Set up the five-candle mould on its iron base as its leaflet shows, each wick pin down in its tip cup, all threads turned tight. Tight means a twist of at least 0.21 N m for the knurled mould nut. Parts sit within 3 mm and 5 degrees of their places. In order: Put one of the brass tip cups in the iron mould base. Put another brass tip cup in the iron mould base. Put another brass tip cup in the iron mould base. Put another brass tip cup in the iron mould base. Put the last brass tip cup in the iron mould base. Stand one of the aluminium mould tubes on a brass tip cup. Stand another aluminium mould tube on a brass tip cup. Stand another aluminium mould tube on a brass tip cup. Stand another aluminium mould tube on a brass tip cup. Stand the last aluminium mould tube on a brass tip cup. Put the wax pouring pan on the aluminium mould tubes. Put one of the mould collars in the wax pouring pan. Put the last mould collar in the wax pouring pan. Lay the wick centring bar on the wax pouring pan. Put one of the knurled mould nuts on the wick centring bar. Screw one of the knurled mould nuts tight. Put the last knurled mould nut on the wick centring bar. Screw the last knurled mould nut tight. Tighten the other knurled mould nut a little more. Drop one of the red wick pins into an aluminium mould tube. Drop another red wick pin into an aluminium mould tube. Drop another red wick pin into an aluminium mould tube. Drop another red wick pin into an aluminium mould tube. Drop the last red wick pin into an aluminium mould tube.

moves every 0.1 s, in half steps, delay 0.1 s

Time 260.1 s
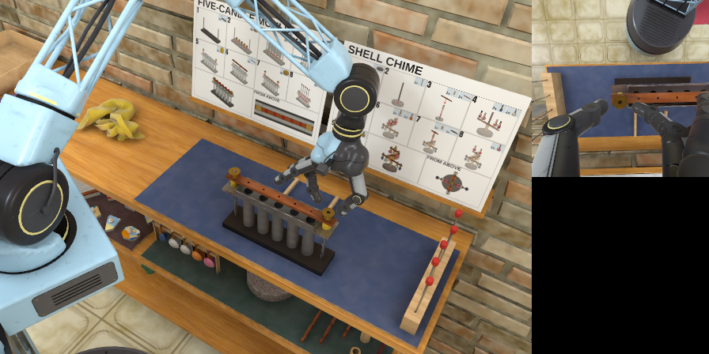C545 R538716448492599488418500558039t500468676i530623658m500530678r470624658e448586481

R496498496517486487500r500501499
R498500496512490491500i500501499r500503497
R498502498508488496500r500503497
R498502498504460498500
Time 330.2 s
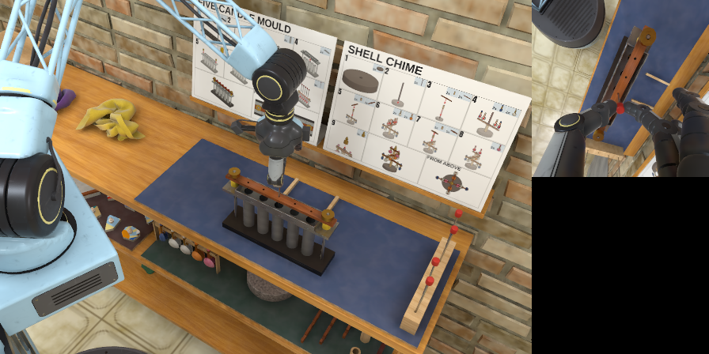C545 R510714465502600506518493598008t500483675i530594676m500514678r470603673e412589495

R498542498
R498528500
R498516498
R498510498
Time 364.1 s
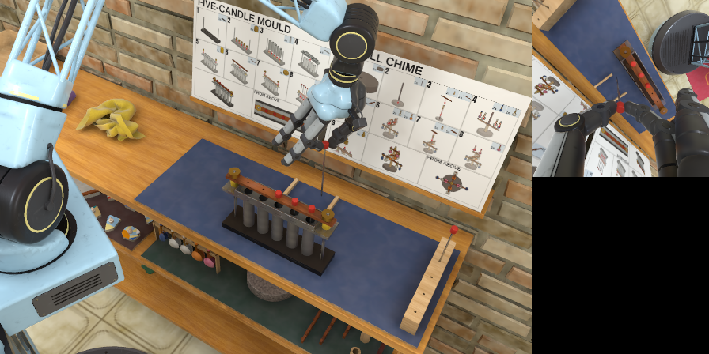C545 R532690469491599508406494465008t500483675i530603674m500515678r470603674e433570473

R391474522500470500500e431468485
R391474522500470502500e431468481
R393476521498470502500
R403482521498474502500
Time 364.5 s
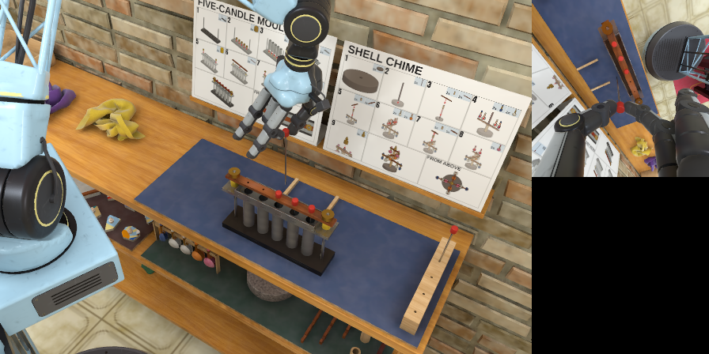C545 R510685473489599506416494447008t500483675i530603674m500515678r470603674e414559467

R417490518498478500500
R440502511498484500500
R464510506500490502500
R484510503
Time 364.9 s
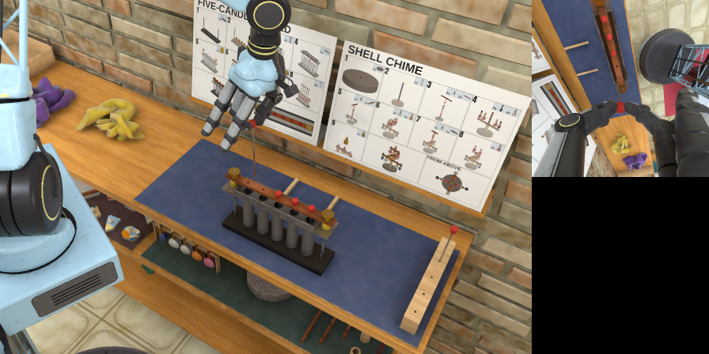C545 R493683476489599503425494434008t500483675i530603674m500515678r470603674e401552459

R494506500
hold
hold
hold
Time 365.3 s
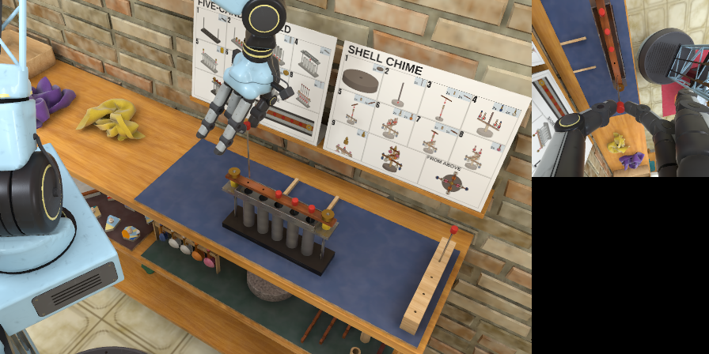C545 R491684476487599504427493433008t500483675i530603674m500515678r470603674e401552459

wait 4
R498500498
hold
R498504498498500502500
R498506496498500504500
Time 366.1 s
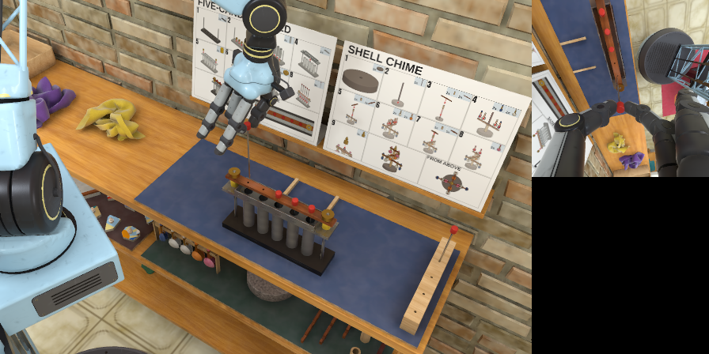C545 R492684476487599503427493433008t500483675i530603674m500515678r470603674e401552459

R500510498
R498510498
R496510498
R496510498
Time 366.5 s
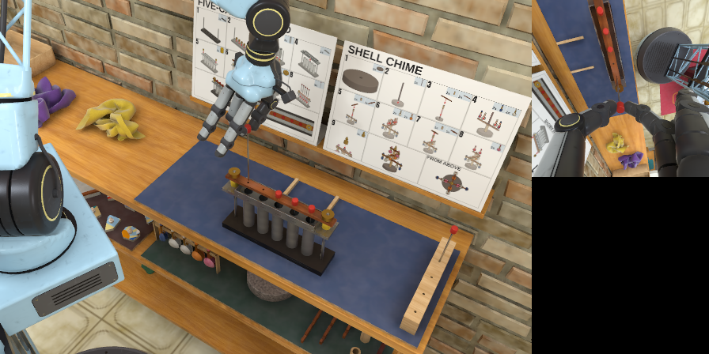C545 R492686476485599503427491433008t500483675i530603674m500515678r470603674e403554461

R498512498
R498510498
R498508498
R498506500
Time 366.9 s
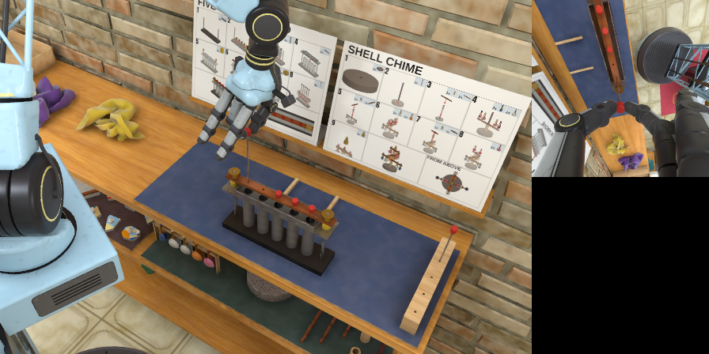C545 R492688476485599503427491433008t500483675i530603674m500515678r470603674e404554462

hold
hold
R496500498
hold
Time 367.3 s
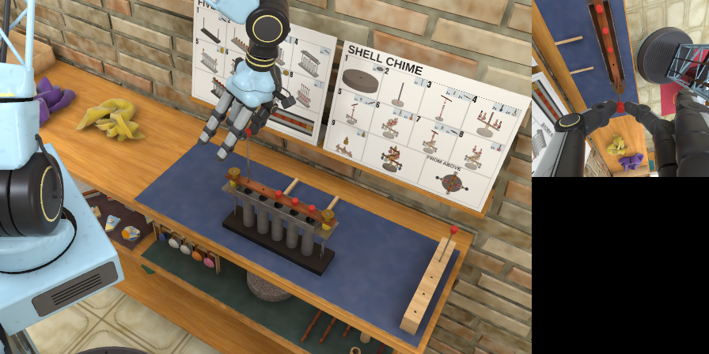C545 R492689476485599503427491433008t500483675i530603674m500515678r470603674e404555463

hold
hold
R498510498
R498524498
R498546498
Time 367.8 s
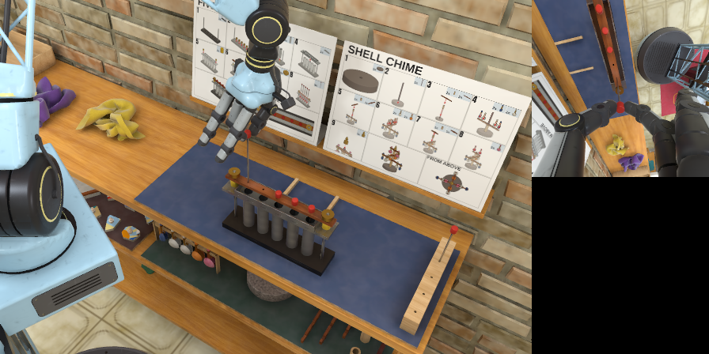C545 R492690476485599503427491433008t500483675i530603674m500515678r470603674e404555463

R498564498
R498578498
R498582498
R498582498
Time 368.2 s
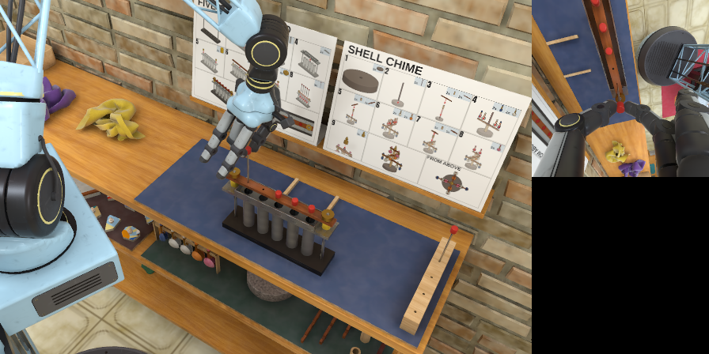C545 R492704476485599502427491432008t500483675i530602674m500515678r470603674e410560469

R498580498
R498572498
R498558498
R498542498e532542534
